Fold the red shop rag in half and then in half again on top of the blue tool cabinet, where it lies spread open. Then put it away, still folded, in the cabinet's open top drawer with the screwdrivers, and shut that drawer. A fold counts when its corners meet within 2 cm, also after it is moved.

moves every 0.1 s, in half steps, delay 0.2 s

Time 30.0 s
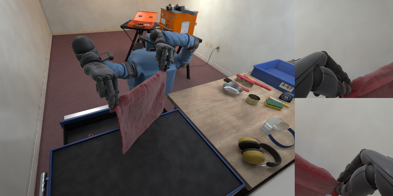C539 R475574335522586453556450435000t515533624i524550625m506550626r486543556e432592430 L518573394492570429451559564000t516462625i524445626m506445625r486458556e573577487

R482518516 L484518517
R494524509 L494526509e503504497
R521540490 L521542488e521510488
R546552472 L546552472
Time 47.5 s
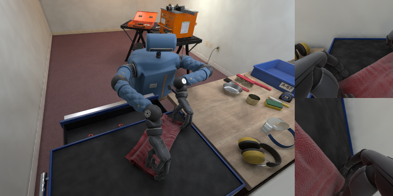C539 R510643314461581456570496429040t517519623i526575625m506575624r487540567e465608414 L545643375461581456430505571040t517482623i526425625m506425625r487460567e602615469

R501504504 L501502504
R501508506 L501506502
R501508506
R501506504
R501504504
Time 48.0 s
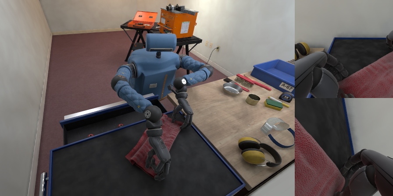C539 R510645314461581456571496429040t516519623i526575625m506575624r487540567e465609414 L545644375461581456430505571040t517482623i526425625m506425625r487460567e602616469

R501504504t501504500i500496500m500497500 Lt500496501i500505500m500504500
R503506503500500500500t501505500i499494500m500495500 L502502500500502500500i499506500m500505500
R504506501500502500500 L504502499498504500500t500495500i499506500m500505500
R504506501500504500500t501504500i499494499m500495500 L506500499499504498500t500494500i499506500m500505500
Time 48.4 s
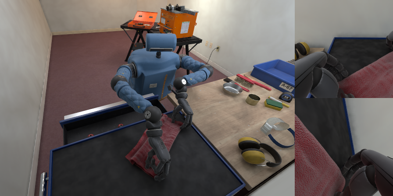C539 R510645314461581456570495429039t516519623i526575625m506575624r487540567e465609414 L545644375461581456430505571038t517481623i526426625m506426625r487460567e602616469

R504506501498506500500t501504500i499493499m500496500 L506500499499506498500i499506500m500505500
R504506501498506500500t501504500m500496500 L507500497499506498500t499495500i499506500m500505500
R504504501499506498500t501504500m500495500 L506500499499506498500t499495500i499506500m500506500
R504504501499506498500t501505500i500496500 L506500499497506497500t499495500i499506500m500506500
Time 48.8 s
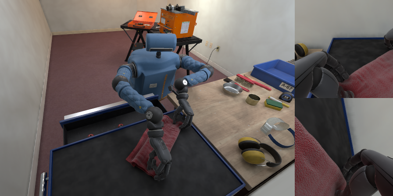C539 R511645314460580456568494427029t516523623i526569625m506569624r487540567e466609414 L545645374460581456433507574025t518475624i525434625m506432625r487460567e603617469

R506504501499506498500i500496500m500495500 L506502499497508497500t499494500i499507500m500506500
R506506501497508497500t502505500i500496500m500495500 L506502499497508497500t499494499i499507499m500506499
R504506501497508497500t502505500i500496500m500495500 L506502499497508497500t499493499i499507499m500506499
R504506499t502505500i500496500m500495500 L506502499t499494499i499507499m500506499
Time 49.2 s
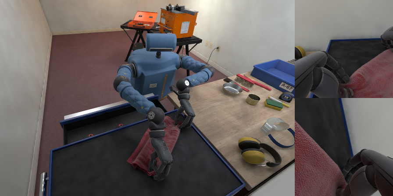C539 R512645313460580456564491424019t514527624i525563624m506563624r487540567e469610414 L547645373459580457438510578011t518469624i524443625m506440625r487460567e606618470

R504506499t503506500i500496500m500495500 L506500499t499496500m500505500
R504508501502500500500t503506500i500496500m500495500 Lt499499500i499507499m500506500
Rt503507500i500496500m500495500 L502502500t499498499m500506500
Rt503502499i500496500m500495500 Lm500507499
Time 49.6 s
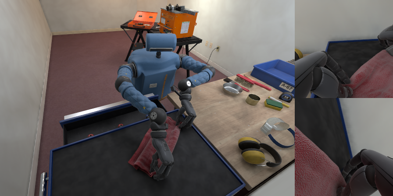C539 R513645312459580456562489422012t514529624i525559624m506557625r487540567e470610414 L547645373459580457440512579007t518468625i524447625m506444625r487460567e607618470

Ri500495500m500494500 Lt499494499i500503499
Ri499494499m500494499 Lt499485497i500505498m500505497r500500499
Ri499493499m500495499 L499504504t500478494i499509497m500508495r500500497
Ri499493499 Lt501474491i499512495m500511493
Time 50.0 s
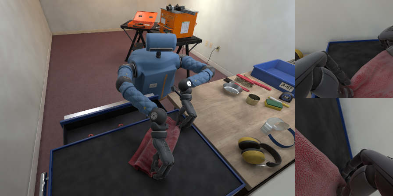C539 R513645312459580457562490422009t514529624i524556625m506552625r487540567e471610414 L548644372459580457440512579006t518471625i524449625m506447626r487460567e607618470

Ri499493499 Lt501475491i499513495m500512494r500500497
Rt503509499i500495498m500496498r500500499 Lr500500497
Rt504517496i499492496m500492496r500500497 Lr500500497
Rt505524493i499489495m500488494 Lr500500497
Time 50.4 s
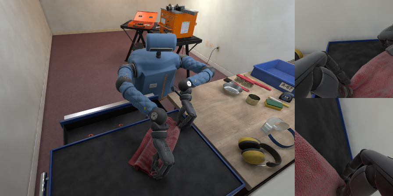C539 R513645312459580456562489422007t514528624i524553626m506550625r487540567e471610414 L548645372459580457440512579003t518467625i524448625m506447625r487460564e607618470

Rt505525493i499489496r500500497 Li499513495r500500497
Rr500500497
R497506503t505525492i499490496r500500497 Lr500499498
R497504503t505525492r500500497 L500500502t501475491
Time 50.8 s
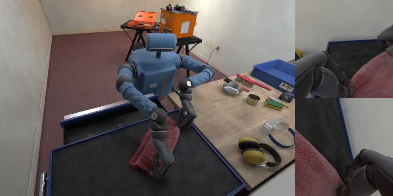C539 R513645312459580457562490422004t514529624i524550625m506548625r487540564e471610414 L548645372459580457440512579003t518468625i524449625m506447625r487460559e607618470

R497502503i499488495r500500497 L500498502m500512494r500499499
R497500503t505525492i499488495 L499494504r500499499
R497496503r500501497 L499490504i499513495r500499499
R497490503 L499486504t501474491r500499499
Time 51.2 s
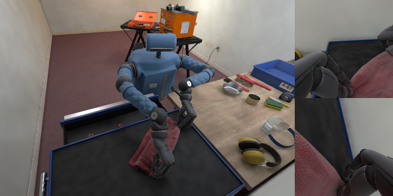C539 R513645312459581457562490422004t514530624i524551625m506549625r487540560e471610414 L548644372459580457440511579003t518468625i524449625m506448625r487459558e607618470

R499480504 L499480504t501480494i499510496m500508496r500499499
R499472506t504522494i499489496m500490495r500501499 L499472506t500485496i499507497m500506497
R496464509t504516496i499493497m500493496 L498464508
R493460511t503514497i499493498m500494497r500501499 L496460509
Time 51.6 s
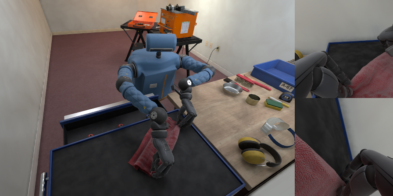C539 R513643312459581457562490422003t514530624i524551625m506549626r487541557e471609414 L547641372459580457440511579003t518468625i524450625m506448625r486457556e606616470

R494468509r500501499 L496468507
R496484507
L500496502
hold
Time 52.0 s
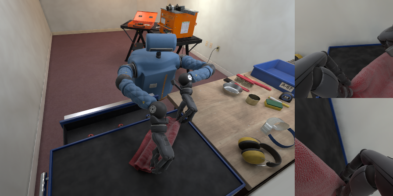C539 R512636313459581457562490422004t515530624i524551625m506549626r486543556e471607415 L547635373459580457440511579003t517469625i524451624m506448625r486457556e605614470

L501496504
hold
hold
hold
hold
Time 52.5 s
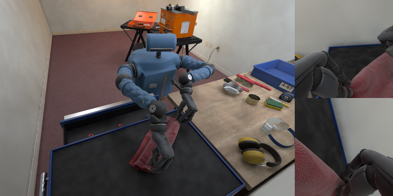C539 R512636313459581457562490422004t515530624i524551625m506549626r486543556e471607415 L546635373459580457440511579003t517469625i524451624m506448625r486457556e605613470

R494476509498496500500 L495478505500496500500
R487454511498492500500 L490456508499492498500e477474501
R479432520499494498500t503515496m500493496 L484436515499492498500e472456506
R476424531499496496500t503514496m500494496 L487428522499494498500
R472424543497500495500 L491426529497500495500
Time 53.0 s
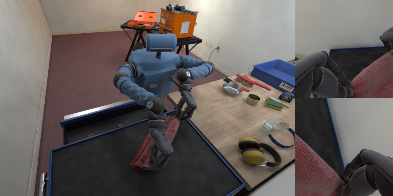C539 R510630314461580455565489425004t515530624i524552625m506549626r486543556e468605415 L545629374461581455437512577003t517469625i524451624m506448625r486457556e602610470

R469434552497506495500e448464521 L496434534495506495500e501456523
R467444562497510495500t503516496i499492497m500493496e445462526 L502442537495510495500
R465450570497512497500t503518495i499491497m500492496 L503450542497514495500
R464464574499516498500t503516496 L502464544499516498500
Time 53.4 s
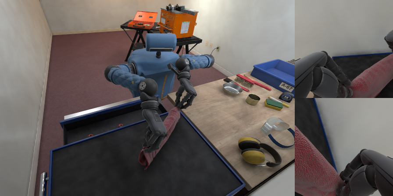C539 R502613325463581454562485423004t515530624i524552625m506549625r486543556e453594421 L543612381463581454440517578003t517469625i524451624m506448625r486457556e602597475

R462478575500518498500t504518495 L502476544498516500500
R462486577500520500500t504520494i499490496m500491495 L503484542500518500500
R461488579500520500500t504522493i499490496m500490495 L501488539500520500500
R463490580502520500500t505524492i499489495m500489494e463508510 L500490537500522500500
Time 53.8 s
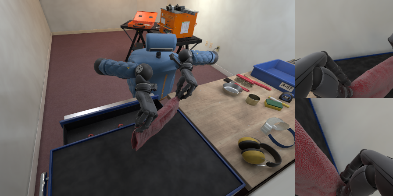C539 R494608342459581458551482416003t514530624i524550625m506549625r486543556e440590428 L543607390459581458450518585003t518469625i524451624m506448625r486457556e609596479

R463492580502522500500t505525492e468514505 L499494539500522500500
R463496580502522500500 L497496538500522500500
R465496582501522502500 L493498539502520500500
R467498583501522502500 L491498541502520500500
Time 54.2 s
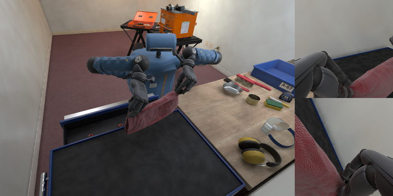C539 R485607359453581465538482409003t514530624i524550625m506549625r486543556e430591431 L542606398452581465465519592003t518469625i524451624m506449625r486457556e616598482

R467498579502520500500 L491498539500520500500
R473500564502516500500e484496515 L493500531500516500500
R481500545502512500500 L495500523500510500500
R492498525502508500500 L497500514500506500500
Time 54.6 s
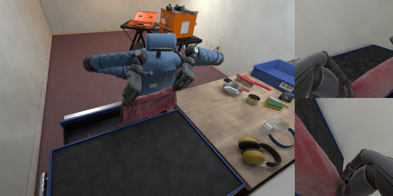C539 R478607375448580471525482405003t514530624i524550625m506549625r486543556e424591436 L540606406448581472478518596003t518469625i524451624m506449625r486457556e621600484

R500498510t505522493i499490496m500490494 L499496506
Rt504516496i499493498m500493497
Rt504514496i500494498m500494497
hold
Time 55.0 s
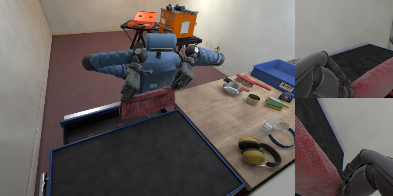C539 R477607378447581474522483404003t514530624i524550625m506549625r486543556e424590436 L539606407447581474480518596003t518469625i524451624m506449625r486457556e621601484

hold
hold
R502496500
hold
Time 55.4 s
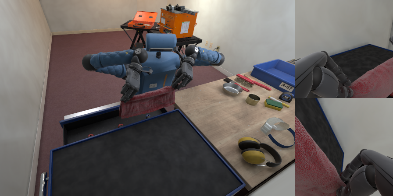C539 R477607378447581474522483404004t514529624i524550625m506548625r486543556e424590436 L539606407447581474480518596003t518469625i524451624m506449625r486457556e621601484

hold
hold
hold
hold
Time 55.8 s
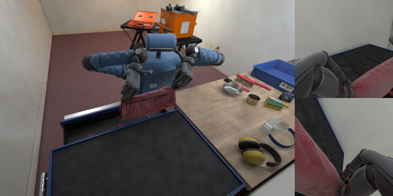C539 R477607378447581474522483404004t514529624i524550625m506548625r486543556e424590436 L539606407447581474480518596003t518469625i524451624m506449625r486457556e621601484

hold
hold
hold
hold
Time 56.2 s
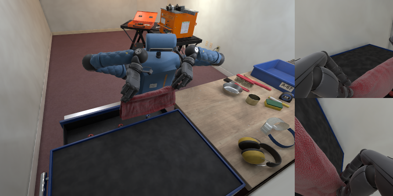C539 R477607378447581474522483404004t514529624i524550625m506548625r486543556e424590436 L539606407447581474480518596003t518469625i524451624m506449625r486457556e621601484

hold
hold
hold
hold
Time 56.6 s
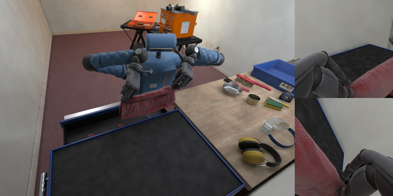C539 R477607378447581474522483404004t514529624i524550625m506548625r486543556e424590436 L539606407447581474480518596003t518469625i524451624m506449625r486457556e621601484

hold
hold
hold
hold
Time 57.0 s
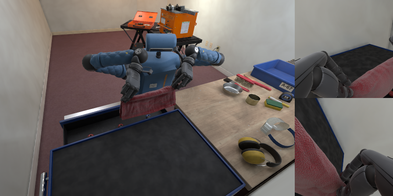C539 R477607378447581474522483404004t514529624i524550625m506548625r486543556e424590436 L539606407447581474480518596003t518469625i524451624m506449625r486457556e621601484

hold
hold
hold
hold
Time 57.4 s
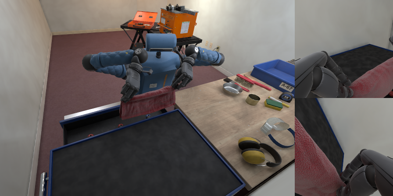C539 R477607378447581474522483404004t514529624i524550625m506548625r486543556e424590436 L539606407447581474480518596003t518469625i524451624m506449625r486457556e621601484

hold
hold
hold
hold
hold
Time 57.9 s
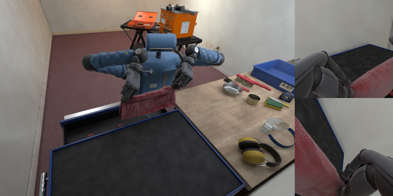C539 R477607378447581474522483404004t514529624i524550625m506548625r486543556e424590436 L539606407447581474480518596003t518469625i524451624m506449625r486457556e621601484

R508486494498500500500 L508490494498500500500
R515474479495500497500 L517482479494500499500
R526472459489500495500 L526478459489500495500
R534476440481500492500 L534478440483500492500
R542484425478500491500t504516496e540496478 L541484427478500491500
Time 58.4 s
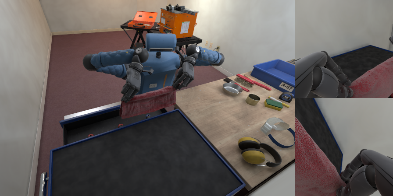C539 R478605375448581473522481404004t514529624i524550625m506548625r486543556e426589435 L541604405448581472480520596003t518469625i524451624m506449625r486457556e621601484

R543490420476500490500t504518495i499493497m500493496e542500477 L546490418474500488500t500482495i499506498m500506498
R546494416474500488500t504520495i499492497m500492496e545506473 L546494416474500488500t500480494i499507497m500507497
R545498414474500488500t505522494i499491496m500491495e548512470 L545498414474500490500t500478493i499509497m500508496
R545500414472498487500t505523493i499489496m500490495e550516469 L545500414474500490500t500477492i499511495m500509495
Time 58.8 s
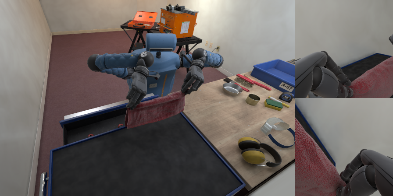C539 R488601356454579459519464409003t514530624i524550625m506549625r486543556e437589430 L551601385455579458483538591002t518469625i524450625m506449625r486457556e618605480

R544504416472498487500t505525492m500489494e550522469 L542504417474500488500t501475492i499512495m500510495
R538508425474500490500e546526472 L537508427474498488500t501474490i499513494m500511494
R530512441474500490500i499489495e536524476 L532512440476498490500t501474491
R517516469476498490500i499488495 L518516467478500491500
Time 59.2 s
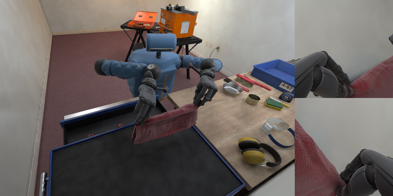C539 R497602338460574446515447416003t513530624i524550625m506549626r486543556e445591425 L559602368460574446487554583001t519467625i524449625m506449625r486457556e614609476

R503520497481498492500 L502522499481500492500
R487528532487500493500t505521493i499490496m500490494 L486530534487500495500t500478492i499513495m500510494
R474538558493500496500t505515496i499493497m500493496 L474538560t499484495i499510496m500507496
R467544570e444516512 L469544573t499485496i499510497
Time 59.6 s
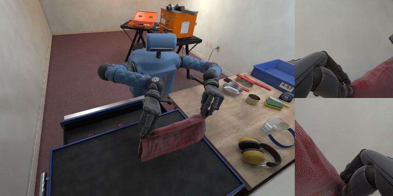C539 R501607330466566433511433427002t513531624i524550625m506549626r486543556e444597422 L563607359466567434492568573001t519466625i524448625m506449625r486457556e616616475

R466550574t505517496m500492496e448516513 L468548575498500500500t499483494i499510496e538544515
R469556571t504519495i499491497m500491495e455522510 L469556571t500480494i499511496m500509496e530546513
R471562565t505521493i499490496m500490494e461526508 L473564566t500479493i499512495m500510495e522550511
R472564561505502503500t505522493i499489496m500489494e466528505 L474566560504500501500t500477492i499513495
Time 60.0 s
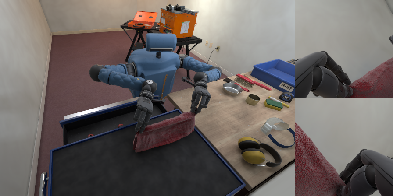C539 R495616343467565432510430429003t514531624i524550625m506549626r486543556e434600424 L557616373467565432492570571002t519467625i524448625m506449625r486457556e623624477

R474564558509502504500t505524492i499488495m500488493e474522504 L475562556509500504500t501475490i499514494m500511493
R475558554513500505500 L478558552513502505500t500478492i499513495m500510494
R478546550515500507500 L481548549515500507500t500480493i499511495m500509495
R482536541515502507500 L482536541515500507500t500481494i499510496m500508496
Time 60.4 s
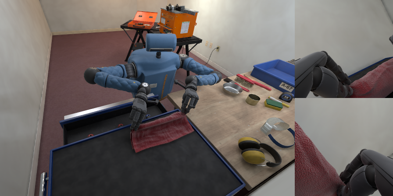C539 R488632358466567434512434426002t514531624i524550625m506549626r486543556e424606427 L550632387465567435490567574001t519467625i524449625m506449625r486457556e628636480

R487526530515502507500t505521493i499490496m500490494 L487526530513500505500t499485496i499508497m500506497
R494512517t504520494i499491496m500491495 L494514517
Rt504514497i500494498m500494497 L498500508504502501500
L501496504
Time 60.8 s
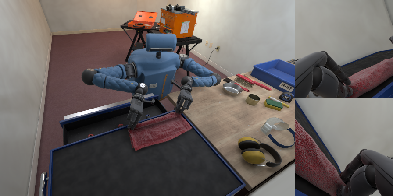C539 R484640365462571441514442420002t514531624i524550625m506549625r486543556e421608428 L547640394462571441487559579002t518467625i524449625m506449625r486457556e628639481

hold
R499496504502500500500t504514496 Li499508497m500506497
R499498506505500503500t503508497i500501500m500501498r500499502 L499498506504500501500t499492497i500501500m500499499r500501502
R498498510509500504500t503497499i501515501m500516500r500497506 L498498510509500504500t498504499i501487502m500486500r500501505
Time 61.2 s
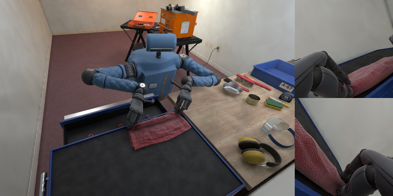C539 R484640366462572442514442419003t514530625i524550625m506549626r486543556e421608428 L547641395462572442488558581002t518467625i524449625m506449625r486457556e629639481

R496496516515500507500t503489499i502523500m500522500r500500507 L494496515515500507500t498513499i502479501m500478500r500502509e500484500
R494494519521500509500t502487499i502521499m500518499r500499508 L494494519520500511500t499515499i502478499m500481499r500502508
R494490519522500509500t500490500i501515498m500513499 L493492521522500511500i501488498m500487499r500501505
R494490519522500511500t500496500i501506499e507482504 L494490519522500509500i501494498m500495499r500500502
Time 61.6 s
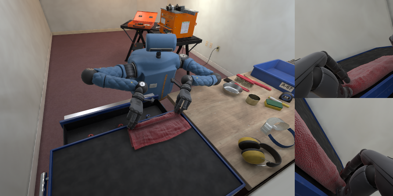C539 R483641368459575449517451414025t517524624i525566625m506566625r487541562e421607429 L545641397459575449485550585024t517474624i525434627m506432625r487459563e628636481

R494486517522500511500i500502500e509478504 L494486517522500509500t500501500m500499500r500500501
R495478513520500511500 L495478513522500509500
R498466508519500508500 L498466508519500508500
R500458502517498508500 L503460503517500508500
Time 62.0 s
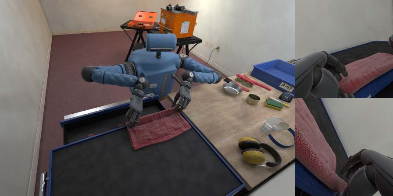C539 R481639372452579462520468407041t517518623i526575624m506575624r487540566e422602430 L544639401452580463482533593040t517482624i526425624m506425624r487460566e627631480

R502454490517486506500 L510456492518502502500
R500458482516474502500 L516458485519504496500
R500466475515470499500 L519466482518506494500
R502474474515468497500 L521474480514508491500
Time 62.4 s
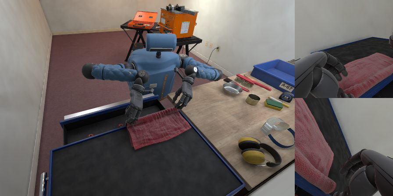C539 R481632372450581470526481405041t517518623i526575625m506575624r487540566e423600431 L544632401449582473481520596040t517482624i526425624m506425624r487460567e625626479

R504484472515466497500 L523484479510510490500
R505492470513466495500 L523492479507512487500
R505496470512468494500e496508499 L521496478503514486500
R503498470512468493500 L521498478503514486500
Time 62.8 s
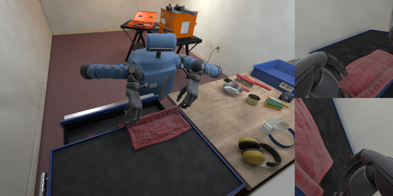C539 R482626364460586469551493415041t517518623i526575625m506575624r487540566e419603432 L549627396454588488490509599040t517482624i526425624m506425624r487460567e620619476

R505496468512466493500 L523498479504516484500
R505498468512466493500 L523498479502518484500
R508500467510468492500 L521500478499520485500
R508502467512468491500 L524502477497522485500
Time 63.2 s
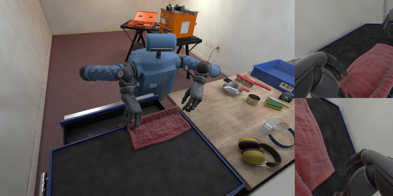C539 R483627357473591469571497430041t517518623i526575625m506575624r487540566e419605431 L555627391464593495503506600040t517482624i526425624m506425624r487460567e615617474

R508502467512468491500 L524502477496524483500
R506504464510468490500 L524502477494524482500
R506506464510468490500 L522504476492526482500
R508508465511470488500 L521506478490528481500
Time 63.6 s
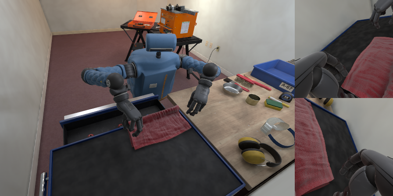C539 R485628348487596473586497449041t517518623i526575625m506575624r487540566e424607426 L560628385475597499521506597040t517482624i526425624m506425624r487460567e609616471

R510508465511472488500 L521508480488528481500
R509508469509474490500 L521508482488526483500e473488492
R507506477506480491500 L515506487491522488500e476486497
R503504486503486495500 L512502493492514490500e479494495
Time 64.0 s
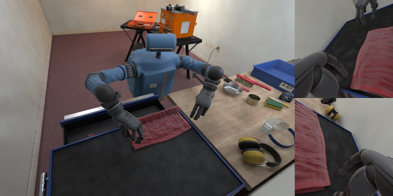C539 R487630340502598481595492469041t517518623i526575625m506575624r487540566e436610419 L565630379488599496542509590040t517482624i526425624m506425624r487460567e604614470

R503502497 L506500499495508495500e486498497
R501498504
R501498506500500500500
hold
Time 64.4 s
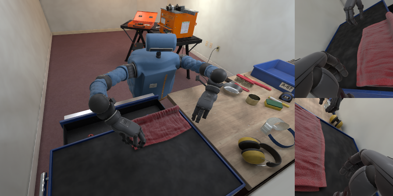C539 R488632337507598483597489478041t517518623i526575625m506575624r487540566e442610417 L567631377493599492552510585040t517482624i526425624m506425624r487460567e602613470

hold
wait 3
R501496506 L499498506
hold
hold
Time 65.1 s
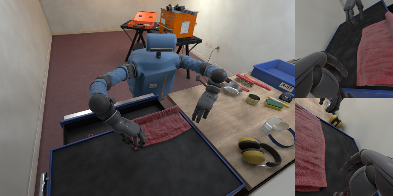C539 R488632337507598484597489478041t517518623i526575625m506575624r487540566e442610417 L567631377493599492552510585040t517482624i526425624m506425624r487460567e602613470

hold
R499494512498508501500t500495500i500505500m500505500 L498496510503494503500t500505500i500495501m500495500
R497492522495516503500 L490494516504488507500
R492488533491522504500e436492530 L484490523506482512500
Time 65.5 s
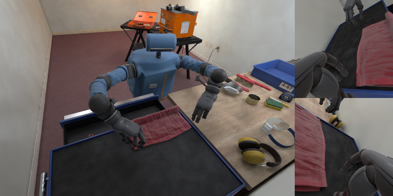C539 R488632338506598483596490476042t517517623i526576625m506576624r487540566e440610418 L567631377492599493550509586042t517482624i526424624m506424625r487460567e603613470

R493488539488526507500 L482492527509478514500i500499500
R495490540486530507500 L479492528509478516500
R497492540488530507500 L479492528506478518500
R497492540488530507500 L479494528506476518500
